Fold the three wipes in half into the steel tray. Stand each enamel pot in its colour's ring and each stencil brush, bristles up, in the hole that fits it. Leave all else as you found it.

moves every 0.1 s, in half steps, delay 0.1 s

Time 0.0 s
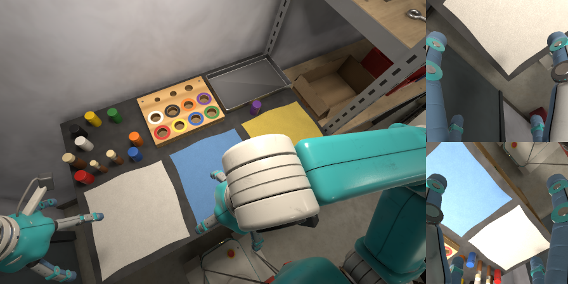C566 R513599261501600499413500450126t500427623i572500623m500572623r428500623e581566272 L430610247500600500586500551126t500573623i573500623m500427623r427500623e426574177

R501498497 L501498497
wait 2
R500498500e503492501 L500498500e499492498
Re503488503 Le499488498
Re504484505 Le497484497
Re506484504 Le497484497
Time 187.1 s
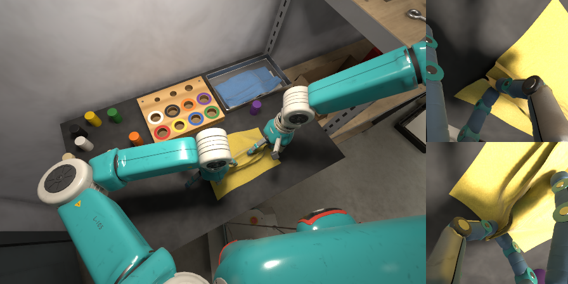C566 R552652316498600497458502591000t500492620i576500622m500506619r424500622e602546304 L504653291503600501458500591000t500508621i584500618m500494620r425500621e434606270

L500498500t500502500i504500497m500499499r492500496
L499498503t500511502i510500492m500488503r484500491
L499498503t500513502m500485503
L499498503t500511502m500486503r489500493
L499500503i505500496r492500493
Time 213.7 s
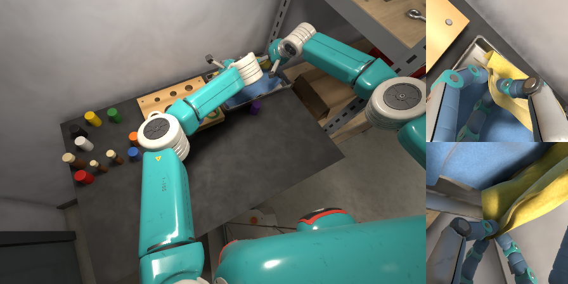C566 R562646405494583556463446576000t500493620i601500603m500506619r478500623e600589312 L512646382477577560467436569000t500507620i521500623m500494619r402500606e476605296

R505504490495500498500 L504504492495498498500
R505504490495500498500 L504502492496500500500
R503502490495500498500 L503502490496500500500
R503504490 L505504490496498500500
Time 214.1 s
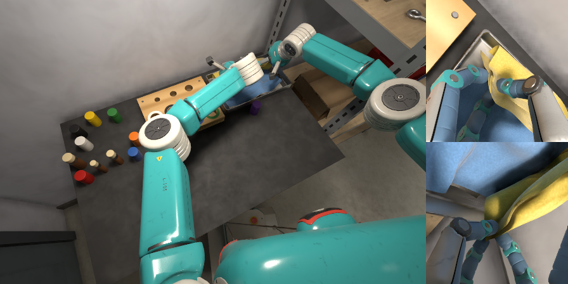C566 R563647403496585552462450578000t500493620i601500603m500506619r478500623e600590312 L513647380477579557465439571000t500507620i521500623m500494619r402500606e477605296

R505504490495500498500 L505504490496498500500
R507502491495500498500 L505504492496500500500
R503502490495500498500 L505502490495500498500
R505500490495500498500 L505502490493498498500
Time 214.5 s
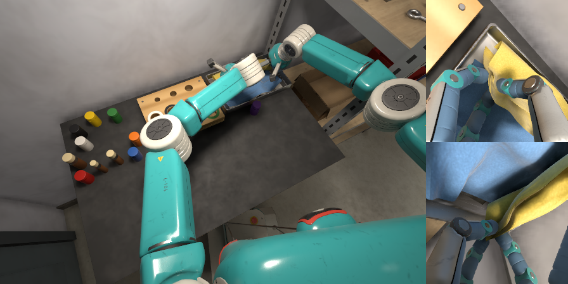C566 R564649401497587549461454580000t500493620i601500603m500506619r478500623e600590312 L514649378477581554464442573000t500507620i521500623m500494619r402500606e478606296

R505504490495500498500 L505502490494498500500
R507502491497500497500 L505500492496500500500
R504502488495500498500 L505502490495500498500
R505500490495500498500 L505502490493498498500
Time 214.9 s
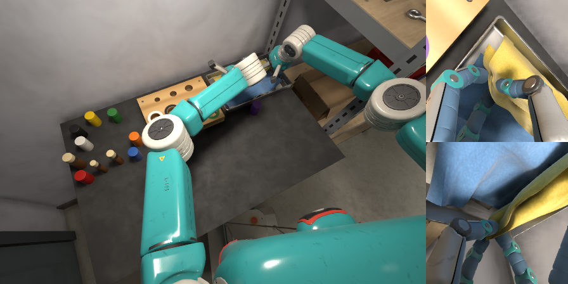C566 R565650399499589546460457581000t500493620i601500603m500506619r478500623e602589313 L515650376478584550463446575000t500507620i521500623m500494619r402500606e479606296

R505502490495498498500 L505502490494498500500
R507502489495500498500 L505500490494500500500
R507500489495500498500 L505502490493500498500
R505500490495500498500 L505500490493498498500
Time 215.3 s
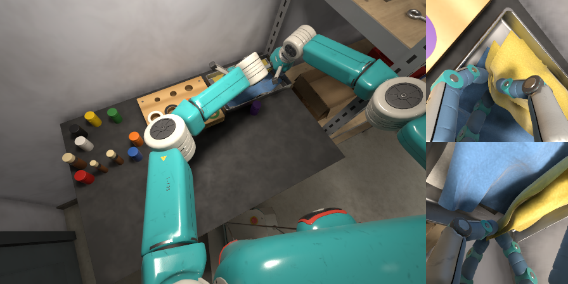C566 R566651397500591542459462583000t500493620i601500603m500506619r478500623e602589313 L516651374478587545462450578000t500507620i521500623m500494619r402500606e480606297

R505500490495500498500 L505502490493498498500
R504502488493500498500 L505502490493500498500
R504502488493500498500 L505502490493500498500
R504502488495500498500 L505500490493498498500
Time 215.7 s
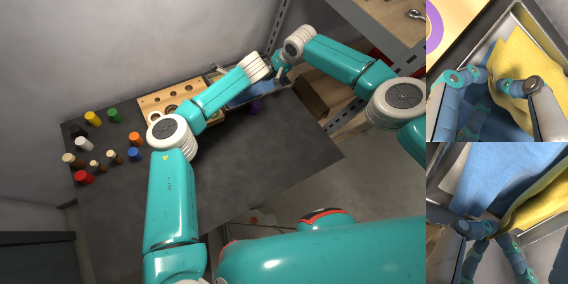C566 R567652395501593538459466585000t500493620i601500603m500506619r478500623e602590313 L517652372478589540461455580000t500507620i521500623m500494619r402500606e481606297

R505500490495500498500 L505500490493498498500
R505500490495500498500 L505500490491498499500
R504502488495500498500 L505502490491500499500
R507502489495500498500 L505502490491500499500
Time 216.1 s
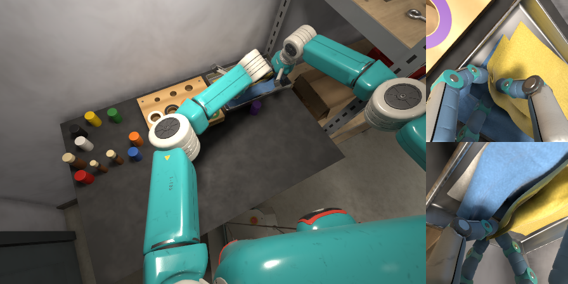C566 R568653393503594534458470586000t500493620i601500604m500506619r478500623e602590313 L518653370479592534460460582000t500507620i521500623m500494619r402500606e483605297

R505502490495500498500 L505502490491498499500
R503500490 L504500492494498500500
R502500493497500499500 L502498495496500500500
L501498497
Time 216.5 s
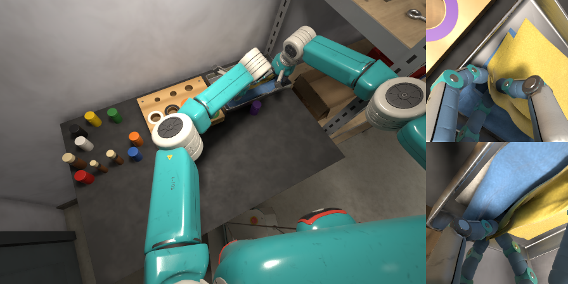C566 R569654391505595531458474587000t500493620i600500605m500506619r478500623e602590313 L519654369479594529459465584000t500507620i521500623m500494619r402500606e484605297

hold
hold
Lt500499499m500502500
Lt500508502m500493503
hold
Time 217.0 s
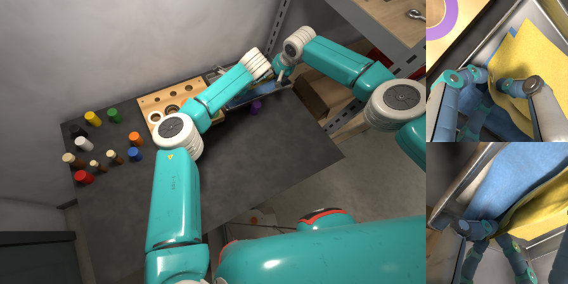C566 R569654391505595531458474587000t500493620i600500605m500506619r478500623e602590313 L519654369480594529459465584002t500509621i521500623m500493620r402500606e484605297

Lt500508503
Lt500506502m500495502
hold
Lt500502500
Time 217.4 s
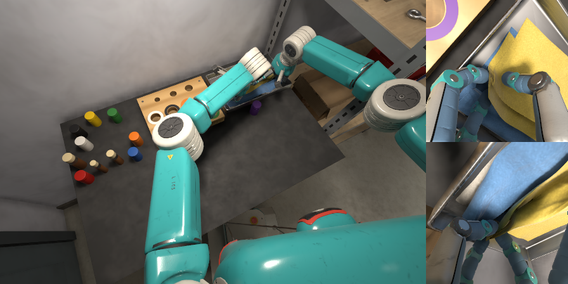C566 R569654391505595531458474587000t500493620i600500605m500506619r478500623e602590313 L519654369479594529459465584019t500518623i521500623m500486623r402500606e484605297

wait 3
Rt500491503m500504503
hold
hold
Rm500504502
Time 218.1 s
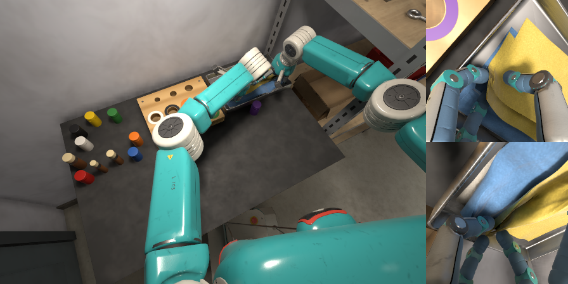C566 R569654391505595531458474587011t500485623i600500605m500509622r478500623e602590313 L519654369479594529459465584019t500518623i521500623m500486623r402500606e484605297

hold
hold
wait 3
R502498495497498499500 L502498495
R505498492495498498500 L503500490498498501500
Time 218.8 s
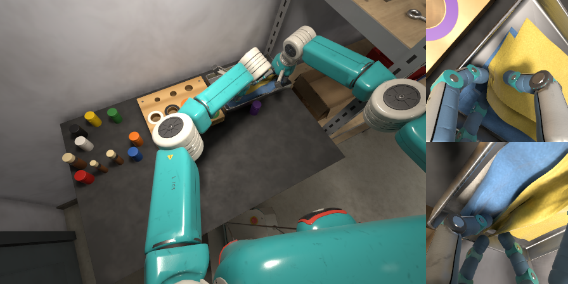C566 R569654391505595530458475587014t500484623i600500605m500511623r478500623e601590312 L519654368479594529459465584019t500518623i521500623m500486623r402500606e484605297

R508500486492498496500 L505502485496498500500
R508500482492498495500 L508502480493498498500
R509496479489500493500 L509498478492500496500
R512490476487500494500 L511492477492500495500
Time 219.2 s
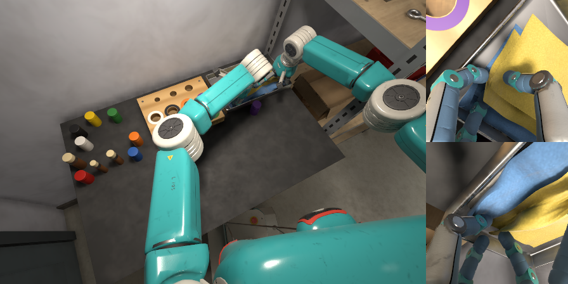C566 R571655388508597524456482588014t500484623i601500604m500511623r478500623e601591312 L520655365480595524458469585019t500518623i521500623m500486623r402500606e484606297

R509484479490500495500 L508484480492500495500
R507484489 L504486488m500498501
Lm500496501
L499496498m500498500
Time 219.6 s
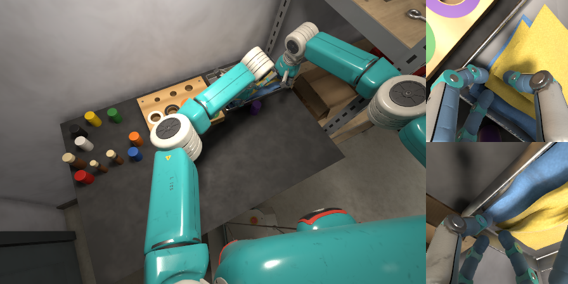C566 R572653385510598519456487589014t500484623i601500604m500511623r478500623e603588313 L521653362483596521457474586020t500518623i521500623m500485623r402500606e483606297

Lm500499500
Lm500501500
R500494496 L501494497
R502490495497500499500 L500490496499500498500
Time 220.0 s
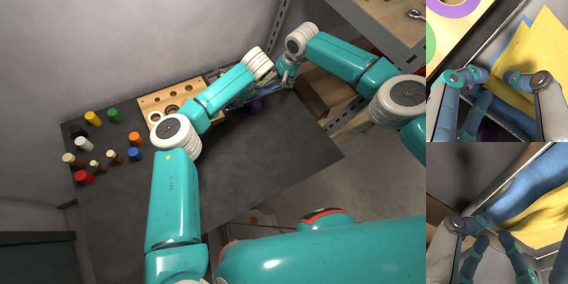C566 R572653385510598519456487589014t500484623i601500604m500511623r478500623e604588314 L521653362483596521457474586020t500518623i521500623m500484623r402500606e483606297

R502486495 L500486494499500496500
R500482494497500497500 L499482492496502495500
R502476495497502497500 L500476494496502495500
R502474493497502497500 L498472494498502494500
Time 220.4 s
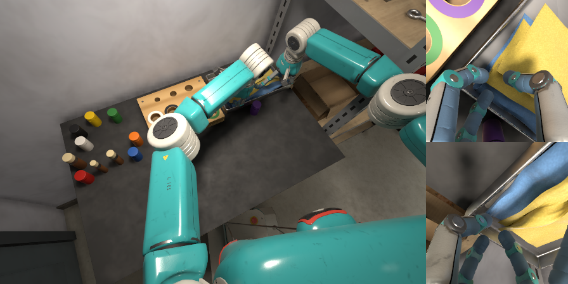C566 R572649384512598517456490589014t500484623i601500604m500511623r478500623e602587313 L522649361486597519457477587020t500518623i521500623m500485623r402500606e481604297

R500472496499500496500 L495472493500500494500
R499472496 L493472494500500494500
R496472495499500498500 L493472494
R498474494 L493472494499502498500
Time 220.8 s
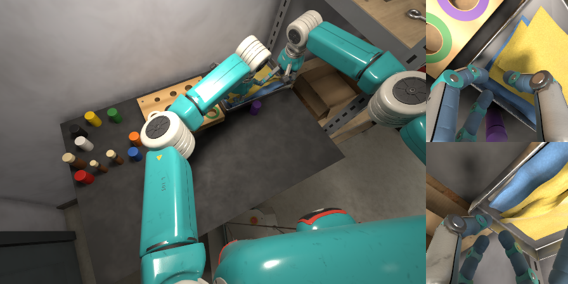C566 R572644384514598516456492589014t500484623i601500604m500511623r478500623e600584312 L520644360490598518457479588020t500518623i521500623m500485623r402500606e478603297

R493474494502500499500 L492474495
R495474493 L489474493499500498500
R493476492502500499500 L488474492
R491476493502500499500 L488476492
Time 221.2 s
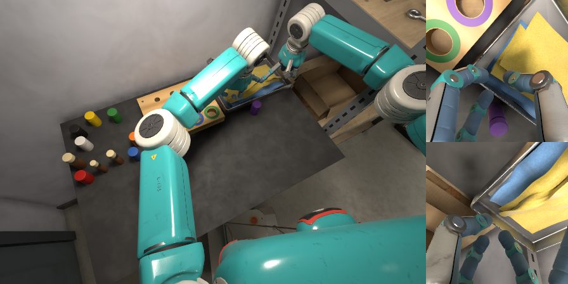C566 R571639383515598517456491589014t500484623i601500604m500511623r478500623e603580313 L518639359491598518457480588020t500518623i521500623m500485623r402500606e475601297

R488476492504500499500 L486480492
R491478493 L486480492
R493484494 L491484493
R492488496 L494488496
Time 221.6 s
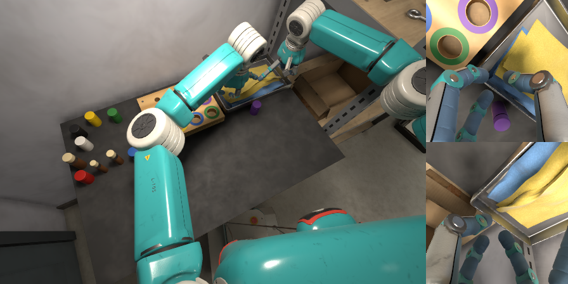C566 R569635382515597518456490589014t500484623i601500604m500511623r478500623e603577313 L516635357492598518457480588020t500518623i521500623m500485623r402500606e473599297

R494492496 L497492497
hold
hold
L499498498
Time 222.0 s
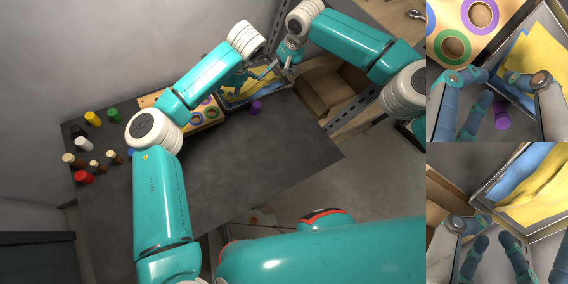C566 R568635381515597518456490589014t500484623i601500604m500511623r478500623e602577313 L515635357492598518457480588020t500518623i521500623m500485623r402500606e472599297

Re499492498
hold
Re494486496
R501498497e490486495 Le500498500
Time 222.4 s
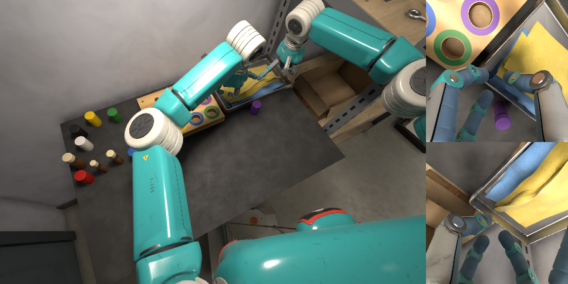C566 R568635382515597518456490589014t500484623i601500604m500511623r478500623e602576313 L515635357491598518457480588020t500518623i521500623m500485623r402500606e472599297

Re484482491
Re487486494 Le500500500
hold
Re487490494 Le500500500
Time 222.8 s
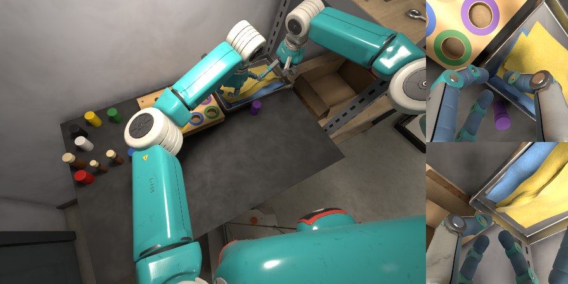C566 R568635382515597518456490589014t500484623i601500604m500511623r478500623e599573311 L515635357491598518457480588020t500518623i521500623m500485623r402500606e472599297

R501498497
Re487492494
hold
hold
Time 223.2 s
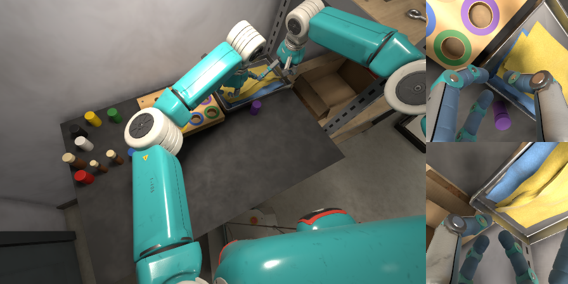C566 R568635382515597518456490589014t500484623i601500604m500511623r478500623e597571310 L515635357491598518457480588020t500518623i521500623m500485623r402500606e472599297

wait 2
Lt500504502i504500502m500495502r502500502
Lt500516504i518500504m500480505r509500507
Lt500538504i532500503m500467505r518500513
Lt500545500i541500500m500452500r522500515
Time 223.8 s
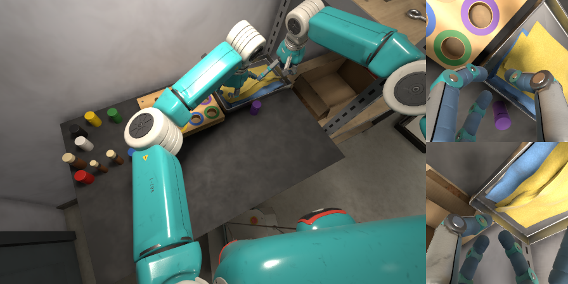C566 R568635382515597518456490589014t500484623i601500604m500511623r478500623e597571310 L515635357491598518457480588039t500528626i530500626m500475627r406500610e472599297

Lt500535497i534500497m500465498r518500511
Lt500520495i524500495m500472494
Lt500509496
Lt500505498i506500498
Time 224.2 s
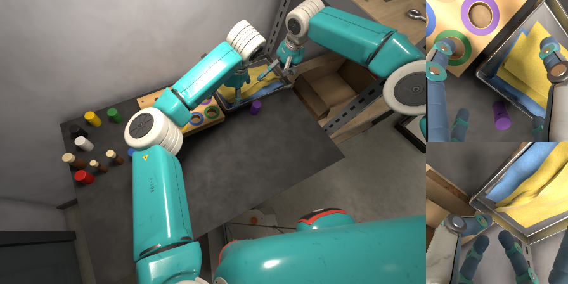C566 R568635382515597518456490589014t500484623i601500604m500511623r478500623e597571310 L515635357491598518457480588123t500569624i569500624m500433626r426500623e472599297

Rt500501500i495500505m500504501r489500503 Lt500501499i500500499m500498498r503500500
R496494495t500492500m500513501r431500489 L496494495500498500500t500487500i490500500m500509499r511500500
R488488490t500484500m500521500 L490492491500494500500t500487500i488500500m500511500r512500500
R474482482t500476500m500526500 L482490487497490499500t500489500i489500500m500511500r511500500e482488496
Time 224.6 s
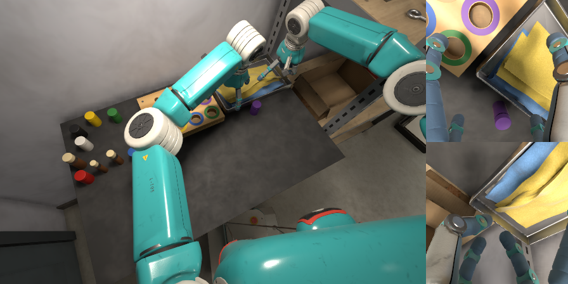C566 R567634381515597518456490589024t500480624i597500607m500518623r444500627e597570310 L514634357491598518456480587118t500565624i566500624m500434624r434500624e471599296

R465478475t500474500m500528500 L477488483495488498500t500493500i489500500m500511500r511500500e472478493
R460476468t500478500m500524500r490500493e493484492 L471484481494484496500t500495500i489500500m500511500r511500500e467474493
R458472462t500486499r493500495e496482495 L470484477494482496500t500495500i489500500m500511500r511500500e467476491
R459474460499500503500r495500496e495480493 L472486476494480496500t500495500i489500500m500511500r511500500e471474490
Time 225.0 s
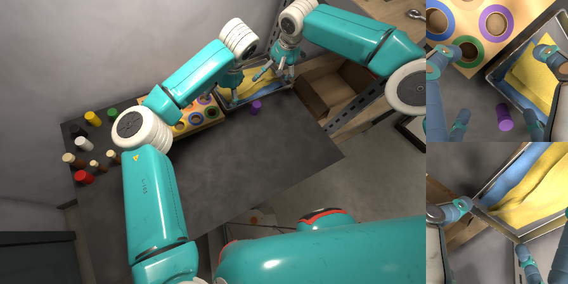C566 R559630376515597518456490589083t500451624i596500608m500547624r408500612e595567308 L509632353492599513446484583095t500555623i553500623m500447624r447500623e464594295

R462476456493500505500r497500497 L475488477494478496500t500494500i489500500m500511500r511500500e471476490
R469478452488502509500r499500499 L477490479494476496500t500493500i488500500m500511500r511500500e472478489
R477480444485502512500 L477492479494474496500t500492500i490500500m500511500r511500500e474488488
R485480437485500512500r498500498 L482494479494474496500t500491500i495500500m500505500r505500500e479498489
